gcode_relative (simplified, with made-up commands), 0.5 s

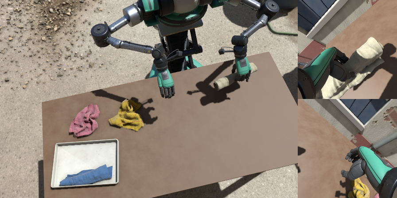R 503 -228 995, 14 0 -99, 99 1 14, 40, tips 15 19 124, 21 74 125, 4 74 125, -13 74 122, -28 77 109. L 510 163 936, 2 0 -100, -100 0 -2, 26, tips 18 -15 125, 20 -58 126, 3 -54 127, -12 -51 122, -28 -88 110. Base. Camera 1055 -411 2154, -42 5 -91, 27 96 -7

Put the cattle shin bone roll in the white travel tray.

T1 G91 G1 X0.0 Y0.0 Z0.0 A0.0 B0.0 C0.0 S39.8
T2 G91 G1 X38.6 Y-54.0 Z19.8 A0.0 B-1.3 C0.1 S11.7
